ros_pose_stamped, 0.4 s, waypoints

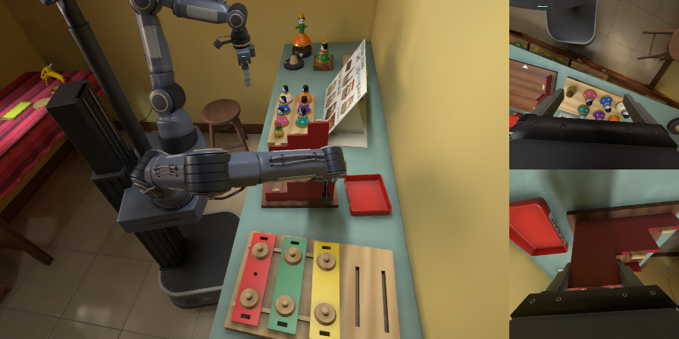R 569 -211 945, 11 55 -83, -98 19 0, 78. L 381 249 1081, 0 0 -100, 0 100 0, 110. Base. Camera 361 -833 1670, -1 69 -72, 99 -11 -12
right_pose: {position: {x: 0.5688, y: -0.2114, z: 0.9447}, orientation: {x: -0.607, y: 0.738, z: 0.188, w: 0.227}}
right_gripper: {position: 0.0776}
left_pose: {position: {x: 0.3809, y: 0.2490, z: 1.0814}, orientation: {x: 0.000, y: -1.000, z: 0.002, w: 0.001}}
left_gripper: {position: 0.1100}
base: {forward: 0.0000, left: 0.0000, turn_left: 0.000}

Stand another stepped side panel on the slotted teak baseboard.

right_pose: {position: {x: 0.5686, y: -0.2114, z: 0.9423}, orientation: {x: -0.607, y: 0.738, z: 0.188, w: 0.227}}
right_gripper: {position: 0.0936}
left_pose: {position: {x: 0.3808, y: 0.2490, z: 1.0814}, orientation: {x: 0.000, y: -1.000, z: 0.001, w: 0.001}}
